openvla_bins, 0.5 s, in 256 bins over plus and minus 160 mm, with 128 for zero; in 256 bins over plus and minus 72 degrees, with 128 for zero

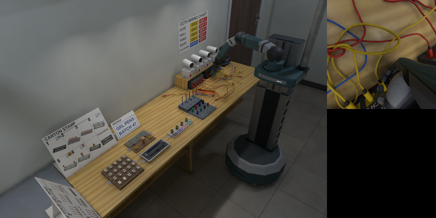R 526 -373 2503, 15 1 99, -44 89 6, 1, tips 17 36 106, 18 58 109, 6 45 63. Base. Camera 1243, -6 -80 -59

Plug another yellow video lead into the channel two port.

128 128 128 128 128 128 45 127 119 129 126 140 128 128 127 134 128 128 128
